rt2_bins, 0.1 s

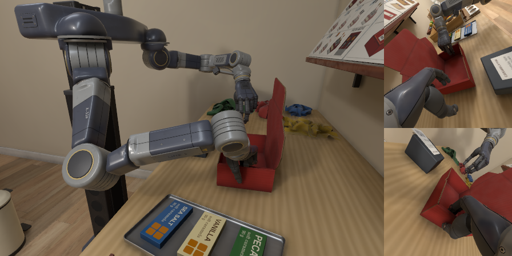R 505 -169 40, 18 15 -97, 1 99 15, 3, tips 15 34 124, 23 52 125, 6 54 125, -10 44 56, -22 41 51. L 479 99 135, 0 1 -100, -33 94 0, 59, tips 15 -10 124, 23 -84 125, 6 -84 125, -9 -41 66, -21 -39 60. Base. Camera 525 -714 378, -27 90 -34, 96 28 -1

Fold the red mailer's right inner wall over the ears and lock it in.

0 128 128 128 128 128 128 255 126 116 134 129 134 130 128 134 131 128 128 128 128 128 128 128 128 128 128 128 128 98 128 128 128 128 128 128 128 128 128 128 128 128 128 128 128 128 128 128
